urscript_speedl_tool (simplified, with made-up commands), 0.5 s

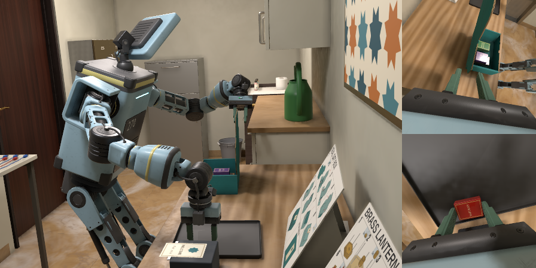R -29 583 1165, -1 100 -1, 98 0 -19, 58. L 162 370 1965, -10 76 -64, -99 -5 10, 36. Base. Camera 612, -1 21 98, 100 6 0

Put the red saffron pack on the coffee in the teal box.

right: speedl(in_tool([0.022, -0.001, -0.090, 0.00, 0.00, 0.09]), a=5)
right: rq_move(145)
left: speedl(in_tool([0.000, 0.000, 0.000, 0.00, 0.00, 0.00]), a=5)
left: rq_move(172)
set_base([0.000, 0.000, 0.000])
